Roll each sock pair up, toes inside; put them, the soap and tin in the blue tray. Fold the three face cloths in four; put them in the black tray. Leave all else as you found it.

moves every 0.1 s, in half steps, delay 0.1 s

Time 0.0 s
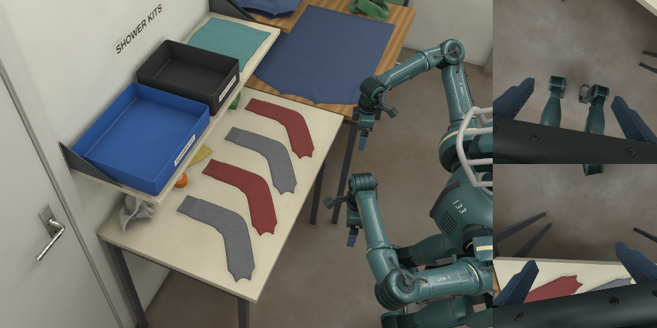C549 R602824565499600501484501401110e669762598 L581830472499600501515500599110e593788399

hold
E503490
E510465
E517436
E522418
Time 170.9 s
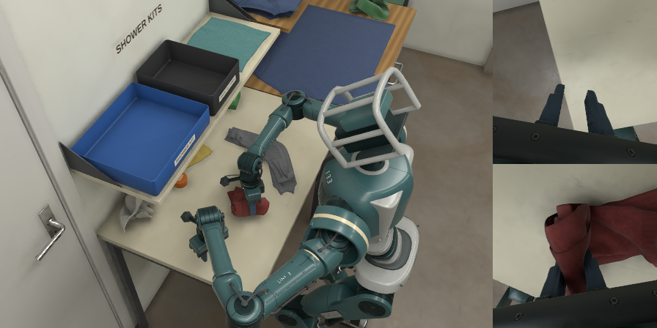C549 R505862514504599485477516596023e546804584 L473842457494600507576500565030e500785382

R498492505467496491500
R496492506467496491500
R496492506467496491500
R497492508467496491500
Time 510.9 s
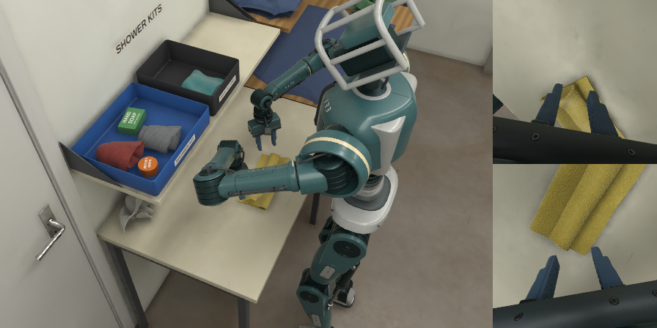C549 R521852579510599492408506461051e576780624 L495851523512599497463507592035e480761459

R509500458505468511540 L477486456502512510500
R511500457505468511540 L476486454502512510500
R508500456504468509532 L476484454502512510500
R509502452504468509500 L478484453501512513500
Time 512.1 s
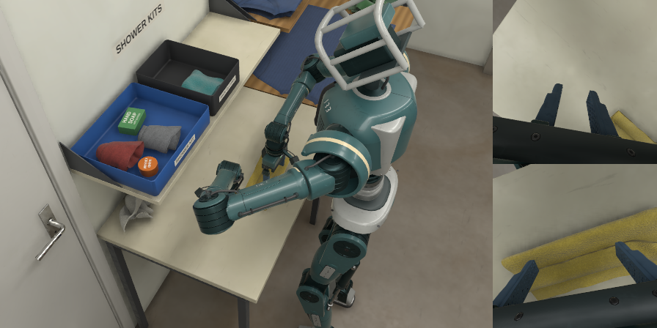C549 R526859548500600500454500411110e563788611 L481841492485599499492500600035e483749429

R500520496 L495496489
hold
hold
hold
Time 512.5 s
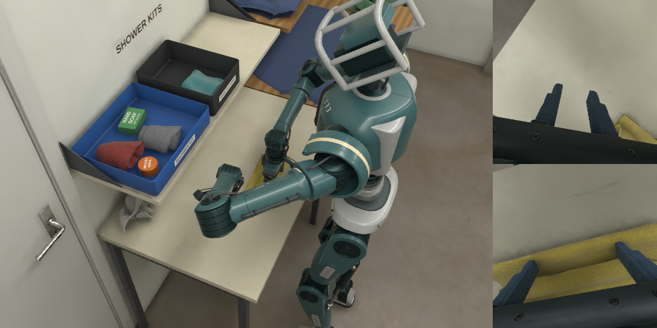C549 R526864546500600500458500409110e562790609 L479840489482598499494500600035e484747426

R495500503
R489500505
R482498508
R478498510
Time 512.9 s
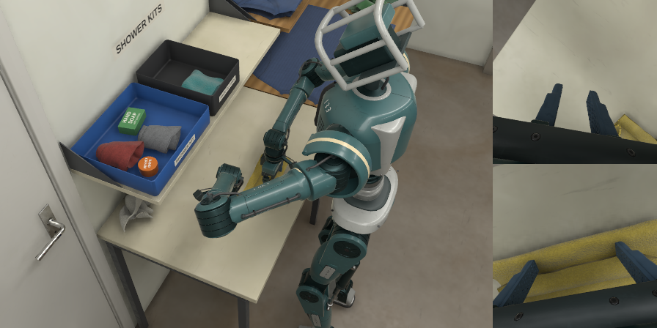C549 R525864546500600500458500409110e562789609 L479840489482598499494500600035e484747426

R476500511
R478502510
R476500511
R476500511498500501500
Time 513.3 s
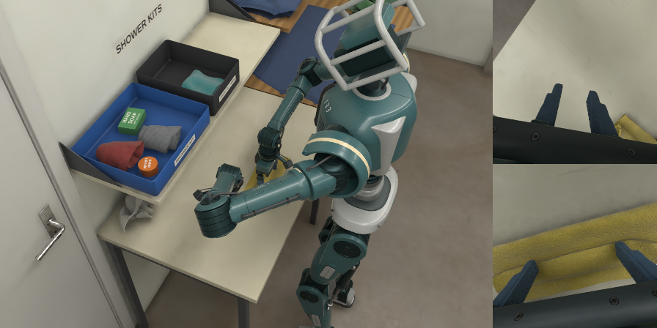C549 R520864549500600500458500409110e560788609 L479840489482598499494500600035e484747426

R476500511
R476500511
R480500509
R487500506
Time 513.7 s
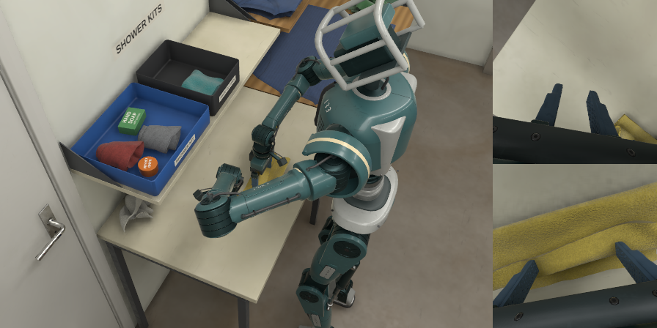C549 R515863551500600500458499409110e559787608 L479840489482598499494500600035e484747426

R495500503
hold
hold
R495502503
R488504503
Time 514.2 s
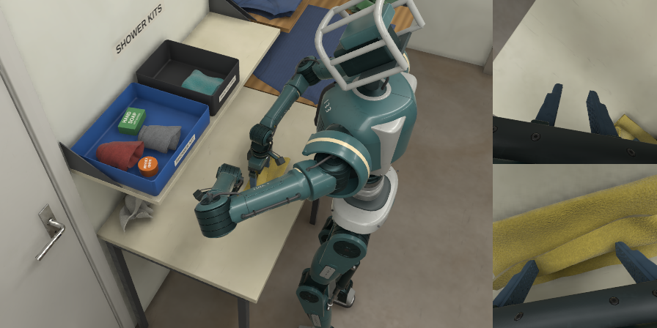C549 R514863552500600500458499409110e559787608 L479840489482598499494500600035e484747426

R479504507
R476504511
R475502512
R473500513
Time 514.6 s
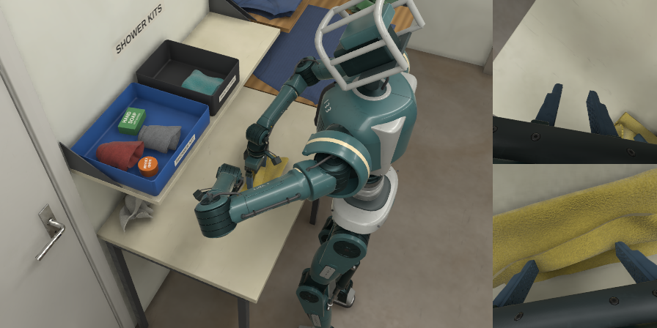C549 R510864553500600500458500409110e557787607 L479840489482598499494500600035e484747426

R473500513
R475496512
R481486507
R491478504
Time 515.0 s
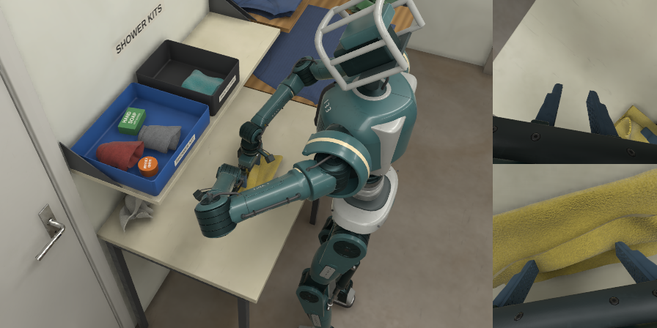C549 R505864556500600500458500409110e555785606 L479840489482598499494500600035e484747426

R499474498
R505472496502500499500
R507474492
R507474490
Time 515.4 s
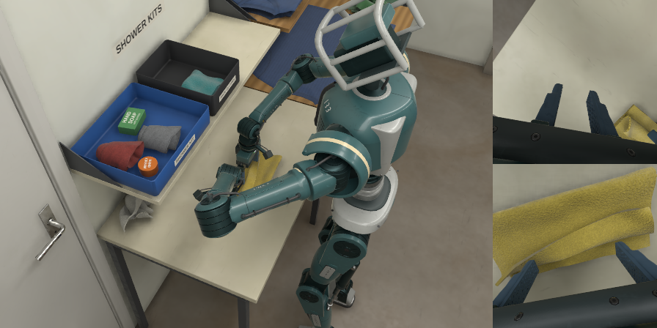C549 R504859555500600500458500409110e554783607 L479840489482598499494500600035e484747426

R506478493
R505484496
hold
R499498498
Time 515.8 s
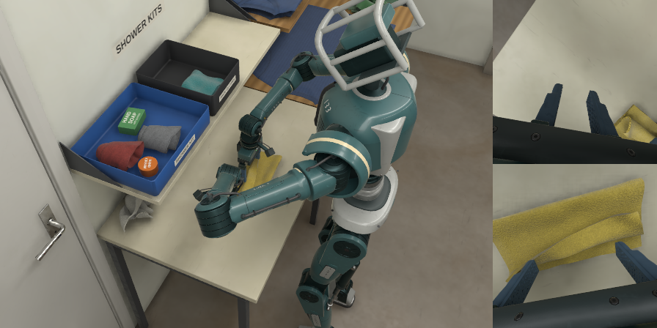C549 R505854554500600500458500409110e554782608 L479840489482598499494500600035e484747426

hold
hold
R504502489500500500460
R507502477500500500460
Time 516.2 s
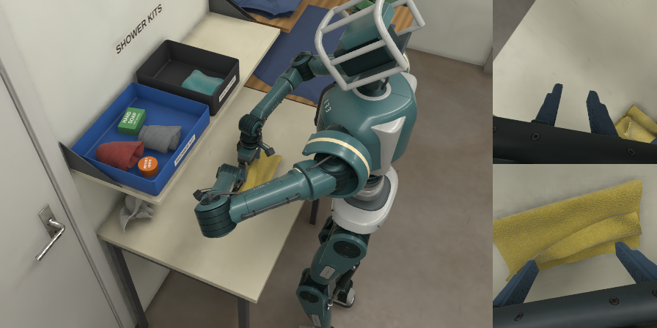C549 R505854554500600500458500409109e554781608 L479840489482598499494500600035e484747426

R511504462500500500460
R512506455500500500460
R514506449498500501460
R515508451498500501462
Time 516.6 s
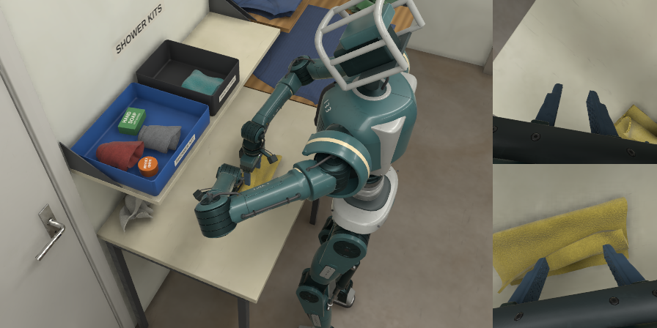C549 R507855545500600500458500409073e552783604 L479840489482598499494500600035e484747426

R513514452
R509520454
R507528457
R505534464
